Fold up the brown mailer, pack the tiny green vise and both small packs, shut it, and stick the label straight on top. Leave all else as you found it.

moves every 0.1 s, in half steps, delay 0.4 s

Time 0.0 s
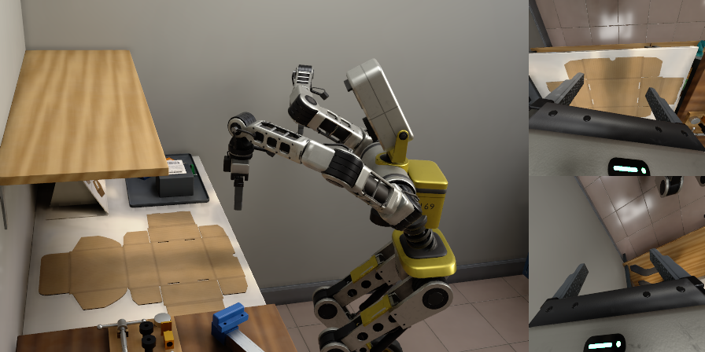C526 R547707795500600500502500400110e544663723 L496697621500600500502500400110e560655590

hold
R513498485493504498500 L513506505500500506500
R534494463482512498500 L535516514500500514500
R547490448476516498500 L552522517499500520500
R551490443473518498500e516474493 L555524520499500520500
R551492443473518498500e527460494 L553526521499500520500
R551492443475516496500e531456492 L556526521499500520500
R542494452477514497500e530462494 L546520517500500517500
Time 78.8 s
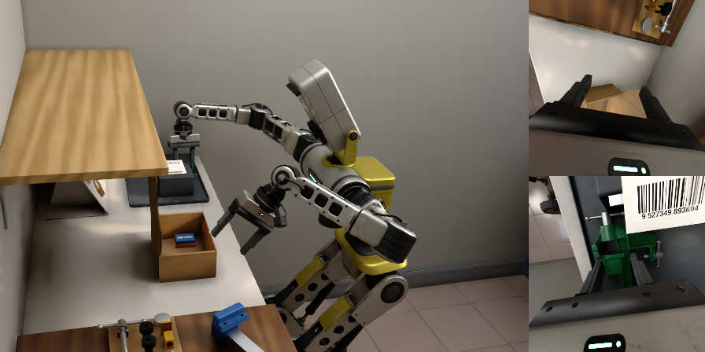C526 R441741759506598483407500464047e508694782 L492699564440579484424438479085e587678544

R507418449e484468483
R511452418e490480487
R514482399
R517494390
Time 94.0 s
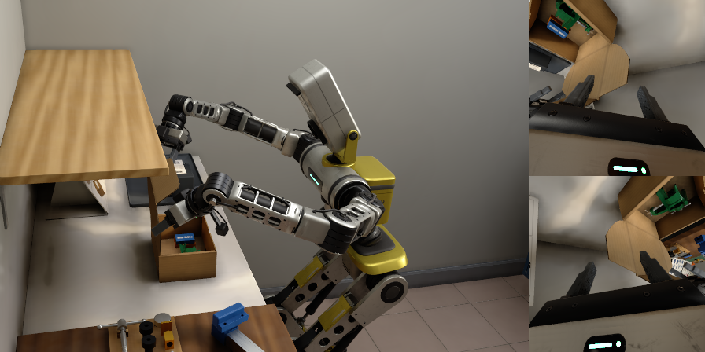C526 R431694655471571436591500458078e483683746 L454694573441570540443500418077e554678550

R471566440 L441566537
R476556446499500501480e487516457 L450558534500500500480
R494534464 L474536528
R510512482500504500500 L499512520500496500500
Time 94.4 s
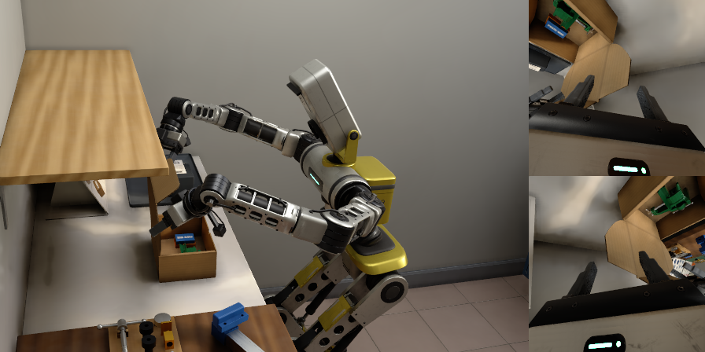C526 R430695653470571436591500458075e482683745 L452695574441570540443500418077e553678550

R516502496500516500500 L511498512500482500500
R513498502500530500497 L511498506500470500496
R510498505500538500500 L511500503500462500500
R508498503500540500497 L510500505500460500497
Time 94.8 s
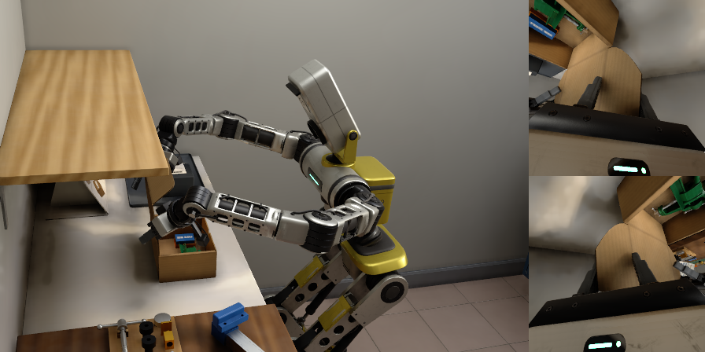C526 R425707642471571435591500459052e479687736 L442707581442571541443500418053e545681554

R510498502500540500500 L510500505500460500500e518464505
R511500500500540500500 L508500506500462500500
R511500497501540501500 L507500507500462500500
R511500497501538501494e502472470 L508500509500460500494
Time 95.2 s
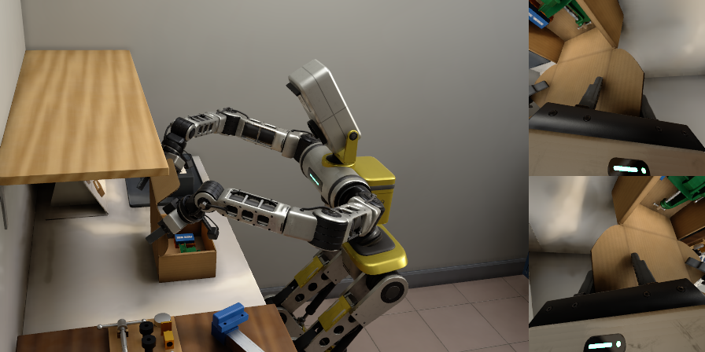C526 R428707642457571444579500439047e480684738 L445707583434571526463501407047e550678552

R514500498500538500500e502472465 L510500510499460499500
R516500496501540499493 L510500510499460499493
R516500493501540499500 L508500512500460500500
R516500491500538500479 L508500514500462500479
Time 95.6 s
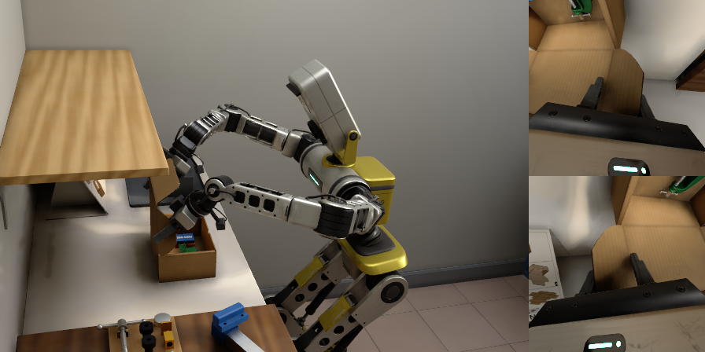C526 R430707643442570459558500419042e480680735 L447707584429570507491501400041e553671553

R516500485500528500500 L505500520499472501500
R510500488501520499500 L502500517497480500500
R509500489500510500497 L501500516499490499500
hold
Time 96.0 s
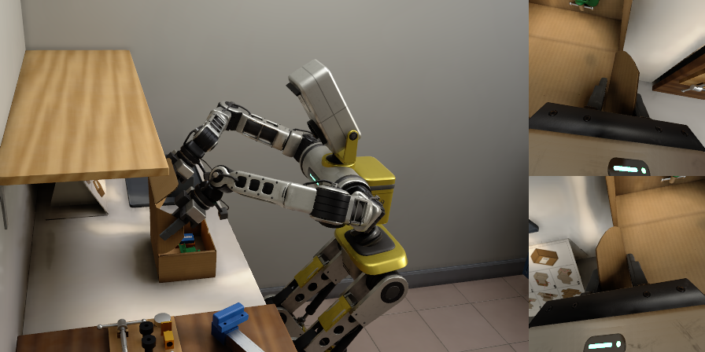C526 R434707641433571476533500406022e481675727 L449707586430571487520501402021e551664558

L500498500
R501500499500500500488 L500498500500500500486
R500500497
L499500501
